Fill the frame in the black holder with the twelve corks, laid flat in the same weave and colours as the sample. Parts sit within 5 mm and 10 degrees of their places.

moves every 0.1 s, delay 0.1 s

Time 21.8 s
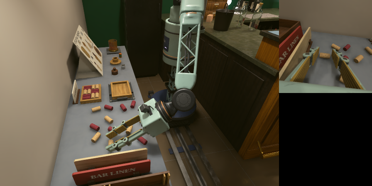C535 R469646370416553488485500599050e553513458

hold
hold
R500500500500500500493
R500500500500500500504
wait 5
R500489501
R500477504
R500468517
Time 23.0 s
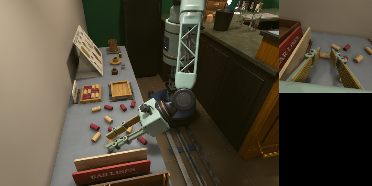C535 R468643370416552487485500599045e553509459

R498468532
R496477549
R495488559501501499500
R495496563
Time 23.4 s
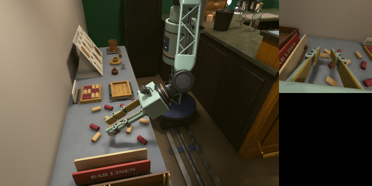C535 R468631386417553484482502598045e550487465

R495499565
R494500565503503500500
R494500565
R495500565502502500500
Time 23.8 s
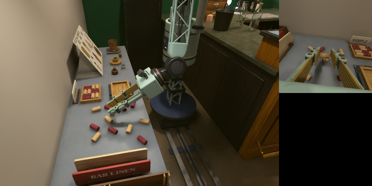C535 R466631414417553483481501598045e545475471

R495500565
R494501565502502500500
R495500564
R494501563502502500500
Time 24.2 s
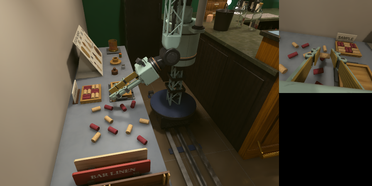C535 R464631442417554483480501598045e538468476

R495502561
R495504553
R497506543501502500500
R497510530
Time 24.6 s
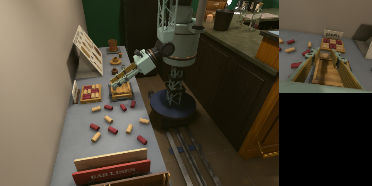C535 R462632466418554483480501598045e530468479

R498512518
R499509508
hold
hold
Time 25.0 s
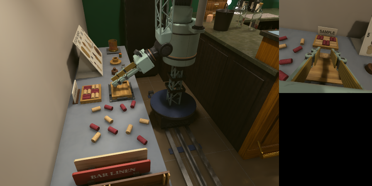C535 R462635473417554484482500598045e528472478

R500506500
R500512500
R500514500
R500511500
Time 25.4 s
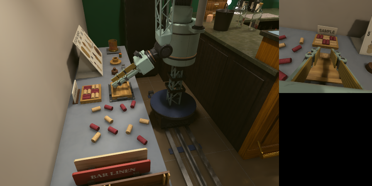C535 R462639473418554485482500598045e528476476

R500508500
R499506500
R499505500
R500503500500500500510
